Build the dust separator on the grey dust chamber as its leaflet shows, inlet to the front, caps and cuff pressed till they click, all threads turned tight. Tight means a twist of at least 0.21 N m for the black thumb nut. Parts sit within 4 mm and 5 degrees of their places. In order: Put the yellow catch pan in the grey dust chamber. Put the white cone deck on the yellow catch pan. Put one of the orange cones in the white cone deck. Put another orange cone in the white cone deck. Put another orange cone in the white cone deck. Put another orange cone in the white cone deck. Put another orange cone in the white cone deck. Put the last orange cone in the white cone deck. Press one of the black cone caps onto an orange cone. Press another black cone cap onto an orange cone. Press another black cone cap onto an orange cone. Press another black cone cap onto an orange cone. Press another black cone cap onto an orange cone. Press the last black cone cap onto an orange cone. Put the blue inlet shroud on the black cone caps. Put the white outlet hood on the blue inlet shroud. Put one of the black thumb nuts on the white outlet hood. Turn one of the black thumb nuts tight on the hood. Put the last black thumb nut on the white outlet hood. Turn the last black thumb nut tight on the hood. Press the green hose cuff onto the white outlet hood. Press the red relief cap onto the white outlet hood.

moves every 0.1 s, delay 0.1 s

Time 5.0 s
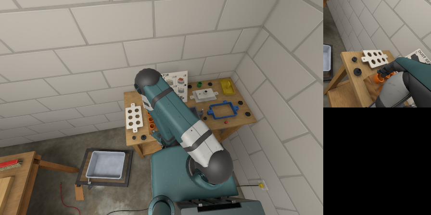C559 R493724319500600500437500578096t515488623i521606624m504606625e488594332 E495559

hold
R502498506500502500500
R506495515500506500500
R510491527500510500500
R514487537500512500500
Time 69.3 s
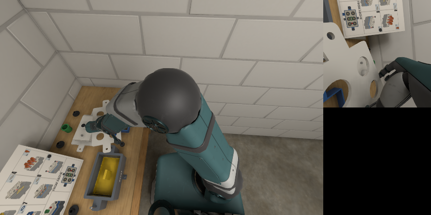C558 R420662325489582556402500480053t515501625i515592626m507545563e502546286 E504558

B429500501
B431500501
B435500500
B440500500
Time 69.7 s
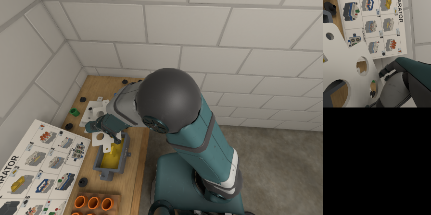C558 R420662326489582556402500480053t515501625i515592626m507545563e502546286 E504558

Rt500513500 B446500500
B453500500
B461500500
B470500500
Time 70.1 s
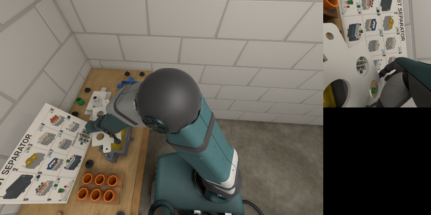C558 R420662326489582556402500480053t515501624i515592626m507545563e502546285 E504558

B479500500
B488500500
B496500502
B500500506
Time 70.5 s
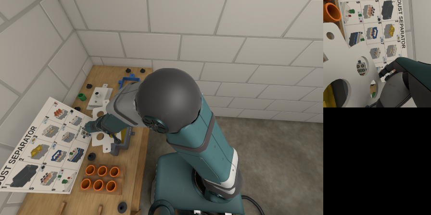C558 R420662326489582556402500480053t515501624i515592626m507545563e502546283 E504558

B501500512
B500500519
B500500527
R500499499 B500500534
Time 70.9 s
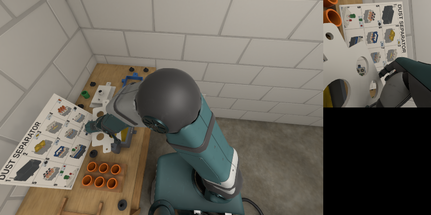C558 R420662325489582556402500480053t515501624i515592626m507545563e502546282 E504558

B500500540
B500500546
B500500552
B500500558
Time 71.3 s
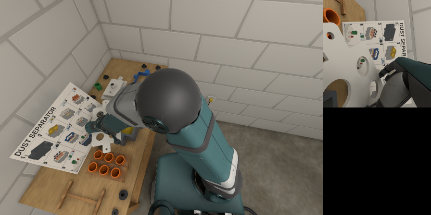C558 R420662325489582556402500480053t515501624i515592626m507545563e503546283 E504558

R500500499 B500500563
B500500568
B500500572
B500500576
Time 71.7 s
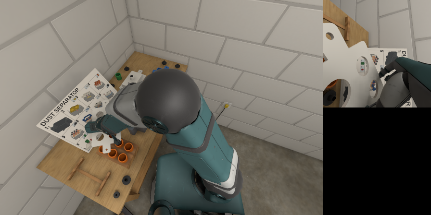C558 R420662325488582555402500480053t515501624i515592626m507545563e503546283 E504558

B500500580
B500500583
B500500584
B500500586
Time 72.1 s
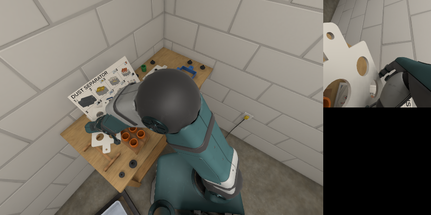C558 R420662325488582555402500480053t515501624i515592626m507545563e503546283 E504558

B500500588
R500499499 B500500589
B500500589
B500500588
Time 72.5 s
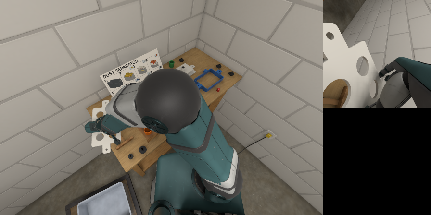C558 R420662325488582555402500480053t515501624i515592626m507545563e503546283 E504558

B500500587
B500500585
B500500583
B500500580
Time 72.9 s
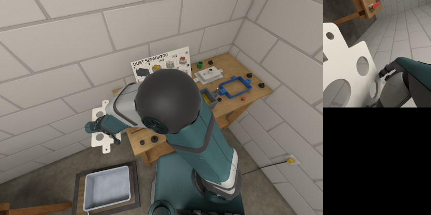C558 R420662325488582555402500480053t515501624i515592626m507545563e503546283 E504558

B500500578
B500500573
R501499500 B500500569
B500500564
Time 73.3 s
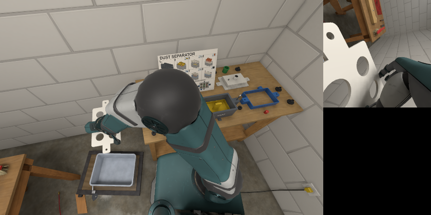C558 R420662325488582555402500480053t515501624i515592626m507545563e503546283 E504558

B500500559
Rt501514501i500487500 B500500553
B500500547
R501499501 B500500541
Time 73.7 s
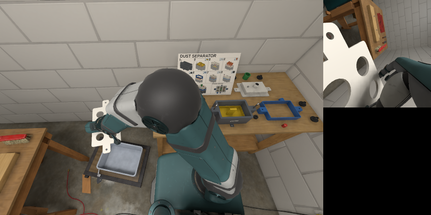C558 R420662325488582555402500480053t516500624i515592626m507545563e503546283 E504558

B500500535
B500500528
Rt499514501 B500500521
B500500514
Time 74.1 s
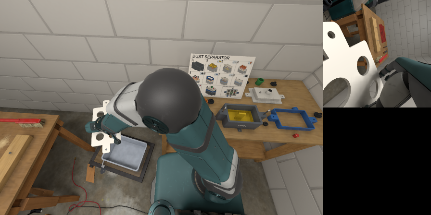C558 R420662325489582556402500480053t517501625i515592625m507545563e502546282 E504558

R501500501
hold
Rt498514501
hold
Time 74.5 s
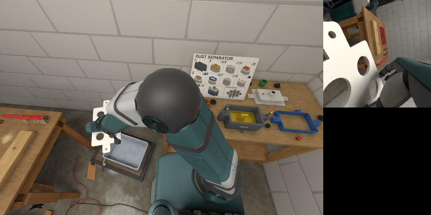C558 R420662325489582556402500480053t517501625i515592625m507545563e502546282 E504558

hold
R500499500
hold
hold
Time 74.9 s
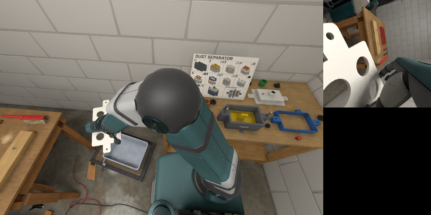C558 R420662325489582556402500480053t516501625i515592625m507545563e502546282 E504558

hold
E489497
E463492
E429485
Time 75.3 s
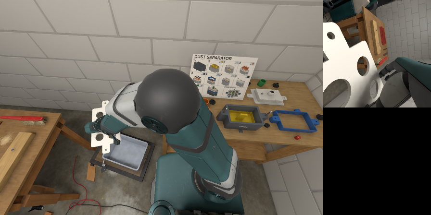C557 R418662324488582555402500478053t516501625i515592625m507545563e501546282 E503558

Rt498513500i501486501 E396479
E374475
E368473
E380475
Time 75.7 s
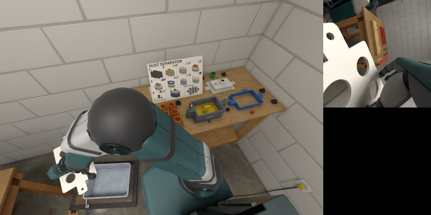C552 R389663282466582546420500441053t515501625i515592626m507545563e482548278 E479553

E407481
E444489
hold
hold
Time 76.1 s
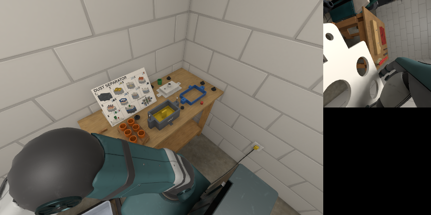C548 R379665237452582530447500415053t515501625i515592626m507545563e467549267 E457548

hold
hold
hold
hold
R502491506500501500500
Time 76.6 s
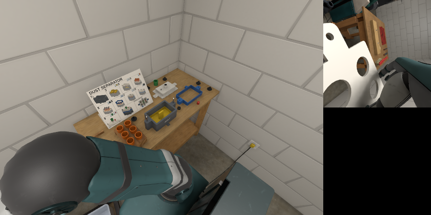C548 R379665235451582529449500414053t515501625i515592626m507545563e466549267 E456548

R503483514500502500500
R506480528500505500500
R509483541500507500500
R511487551500510499500t500513501
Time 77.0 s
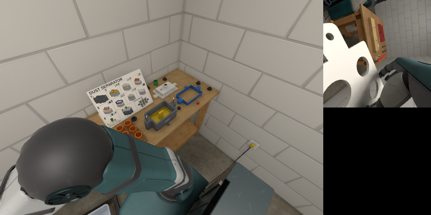C548 R381659243452582531445499417053t514501625i515592626m507545563e470546270 E456548

R511491555500511499500
R511494557500512499500
R511496559500513499500
R511497560500513499500
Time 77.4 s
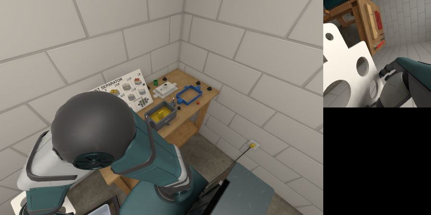C548 R386655264459583537432499427053t515501625i515592626m507545563e478541278 E456548

R512498560501513499500
R512499560501514499500
R512500560500514499500
R513501560500515500500
